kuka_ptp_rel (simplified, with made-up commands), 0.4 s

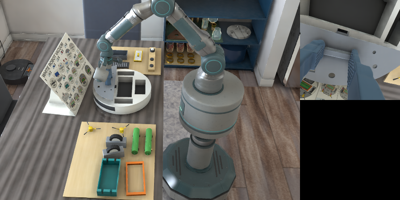R joints 4 37 99 7 45 -10, 575 -18 871, -1 9 -100, -1 100 9, 49. Torso joints 129. Base. Camera 337 1475 2103, 0 -74 -67, -100 -2 2

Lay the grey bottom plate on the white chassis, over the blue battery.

PTP_REL {A1 -0.12, A2 0.92, A3 -0.02, A4 0.12, A5 -0.91, A6 -0.05}
GRIP(38.2)
